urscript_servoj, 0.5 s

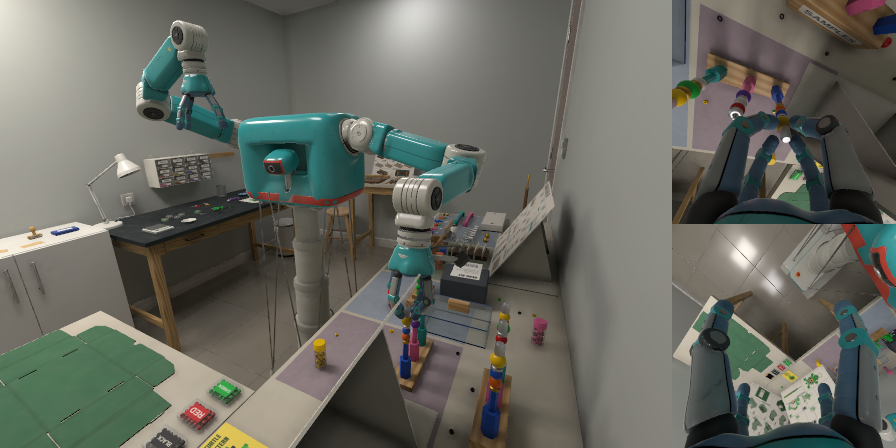R joints 105 35 -49 95 113 -115 2, 350 -60 517, 0 0 -100, 0 100 0, 126, tips 0 -73 123, 72 0 123, 0 72 123, -72 0 123. L joints 17 76 -19 89 -104 78 78, 428 560 160, 16 0 -99, 36 93 6, 21, tips 0 17 123, 17 0 123, 0 -17 123, -17 0 124. Torso joints 543. Base. Camera 935 734 496, -80 -52 -29, -53 85 -5
servoj([1.8347, 0.6107, -0.8534, 1.6569, 1.9809, -2.0061, 0.0294]) # right
rq_move(0) # right
set_thumb([0.000, -0.073, 0.123]) # right
set_index([0.072, 0.000, 0.123]) # right
set_middle([0.000, 0.072, 0.123]) # right
set_ring([-0.072, 0.000, 0.123]) # right
servoj([0.3009, 1.3203, -0.3315, 1.5568, -1.8197, 1.3622, 1.3551]) # left
rq_move(213) # left
set_thumb([0.000, 0.017, 0.123]) # left
set_index([0.017, 0.000, 0.123]) # left
set_middle([0.000, -0.017, 0.123]) # left
set_ring([-0.017, 0.000, 0.124]) # left
set_torso([0.543])
set_base([0.000, 0.000, 0.0000])

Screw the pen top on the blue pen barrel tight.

servoj([0.2703, 1.2587, -0.2365, 1.5591, -1.8828, 1.4283, 2.3522]) # left
set_index([0.016, 0.000, 0.123]) # left
